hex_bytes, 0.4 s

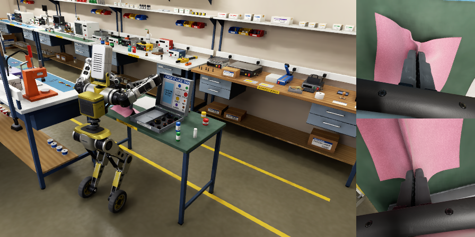R -376 955 2114, 0 100 1, 68 0 73, 2. L -512 956 2240, 0 100 0, 69 0 73, 2. Base. Camera 1019, 2 44 90, 100 -5 0

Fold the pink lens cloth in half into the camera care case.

7FF801559800800800FE67FE80255C800800800FC7800800800
